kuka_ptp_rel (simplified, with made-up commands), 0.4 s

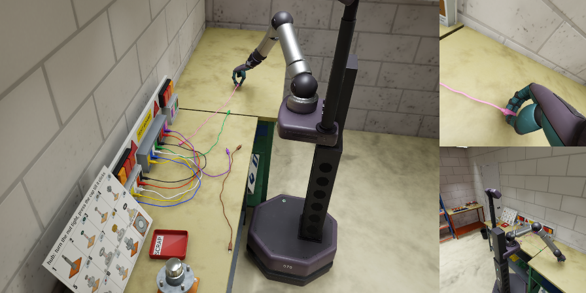R joints 60 57 1 82 63 32 -95, 446 -445 902, 2 10 -99, 97 -25 0, 6, tips 15 36 124, 24 57 125, 7 58 125, -10 43 56, -22 41 51. Torso joints 768. Base. Camera 54 1603 2070, 19 -76 -62, -97 -24 0

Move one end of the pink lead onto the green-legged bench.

PTP_REL {A1 3.77, A2 6.77, A3 -2.60, A4 -10.68, A5 -2.84, A6 6.63, A7 1.04}
GRIP(0.0)
SET_thumb({thumb_x 0.8, thumb_y -1.1, thumb_z -0.4})
SET_little({little_x -0.4, little_y 1.0, little_z 0.1})
